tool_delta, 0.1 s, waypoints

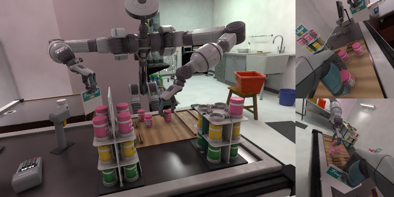R -361 245 972, 8 100 -3, 87 -8 -48, 0, tips 21 48 153, 30 67 154, 6 67 154. L 90 400 920, -1 100 1, 82 0 57, 53, tips 21 -21 153, 30 -95 155, 5 -95 154. Camera 469, -2 31 95, 100 7 0

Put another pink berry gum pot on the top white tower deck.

R500499500501500500500t502516494i499491496m500495498 L500499499500500500492t500495500i500506500m500505500
